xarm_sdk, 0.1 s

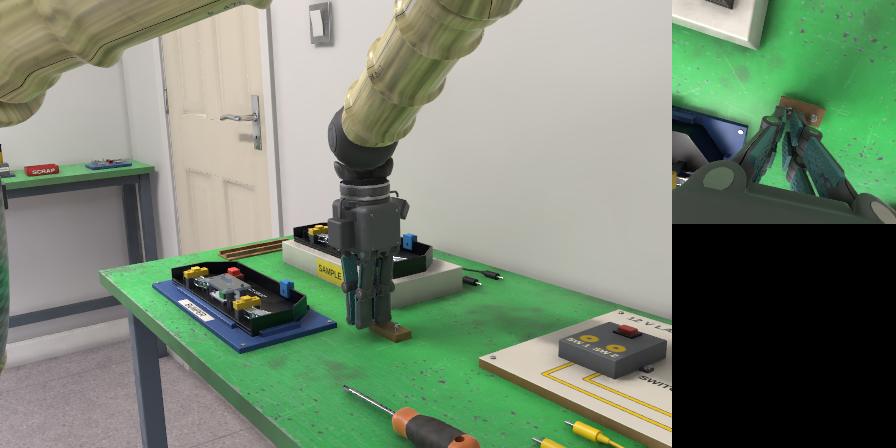R 598 -156 34, 0 1 -100, 0 -100 -1, 8. Camera 107 -867 350, 52 83 -22, 84 -54 -4
arm.set_servo_cartesian([598.0, -155.6, 33.7, -179.6, -0.2, -0.1])
arm.set_gripper_position(60)

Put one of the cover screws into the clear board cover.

arm.set_servo_cartesian([597.8, -155.5, 36.0, -179.7, -0.3, -0.1])
arm.set_gripper_position(0)
